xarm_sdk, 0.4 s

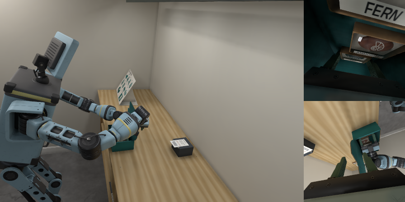R 601 -212 1078, 11 58 -80, -98 20 1, 50. L 539 -84 870, -2 -67 -74, 100 -3 0, 76. Base. Camera 262 -1230 1754, 35 84 -41, 94 -33 10
right.set_servo_cartesian([601.3, -212.0, 1078.4, 179.0, 36.5, -102.2])
right.set_gripper_position(388)
left.set_servo_cartesian([538.7, -84.3, 870.5, -179.9, 41.9, 88.3])
left.set_gripper_position(587)
base.move(0.0, 0.0, 0.0)

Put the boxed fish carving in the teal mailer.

right.set_servo_cartesian([601.2, -212.1, 1078.3, 179.0, 36.5, -102.2])
left.set_servo_cartesian([538.6, -84.2, 869.7, -179.9, 41.9, 88.4])
left.set_gripper_position(703)
base.move(0.1, 0.0, 0.0)
